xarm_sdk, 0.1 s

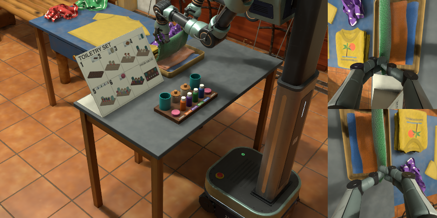R 609 -96 168, 25 25 -94, 97 0 26, 0, tips 0 -4 142, 12 0 142, -12 11 145. L 610 99 159, 25 -25 -94, -97 0 -26, 0, tips 0 5 143, 12 0 143, -12 -9 146. Base. Camera -657 1479 1117, 54 -59 -60, -74 -67 1
right.set_servo_cartesian([609.4, -96.3, 167.7, 164.5, -13.7, 93.9])
right.set_gripper_position(0)
right.move_thumb(0.0, -4.1, 142.4)
right.move_index(11.5, 0.2, 142.1)
right.move_middle(-11.5, 10.7, 145.4)
left.set_servo_cartesian([610.2, 99.4, 158.6, -164.7, -13.9, -93.8])
left.set_gripper_position(0)
left.move_thumb(0.0, 5.4, 143.4)
left.move_index(11.5, 0.4, 142.7)
left.move_middle(-11.5, -8.5, 146.2)
base.move(0.0, 0.0, 0.0)

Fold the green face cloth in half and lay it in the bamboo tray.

right.set_servo_cartesian([610.4, -96.3, 166.9, 164.5, -13.7, 93.9])
right.move_thumb(0.0, 9.7, 134.4)
right.move_index(11.5, -5.6, 139.1)
right.move_middle(-11.5, -3.2, 139.9)
left.set_servo_cartesian([611.2, 99.4, 158.5, -164.7, -13.9, -93.8])
left.move_thumb(0.0, -10.6, 134.4)
left.move_index(11.5, 6.0, 140.1)
left.move_middle(-11.5, 8.1, 138.9)
base.move(0.0, -0.1, 0.0)
